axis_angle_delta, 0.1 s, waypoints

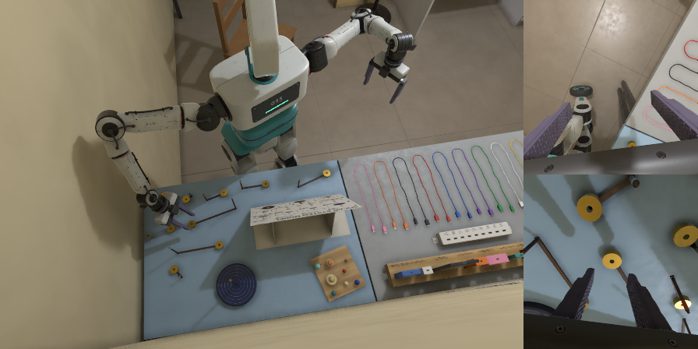R 200 -506 63, 29 26 -92, -67 74 0, 54. L 239 460 299, 0 0 -100, 99 17 0, 128. Base. Camera 728 -380 1395, -37 18 -91, 54 84 -5

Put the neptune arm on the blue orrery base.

right position: 0.2 0.1 -3.3; rotation: 0.03 0.27 0.96 0.1
left position: 0.1 0.0 0.0; rotation: 0.63 0.49 -0.60 0.1
base: 0.0 0.0 0.0
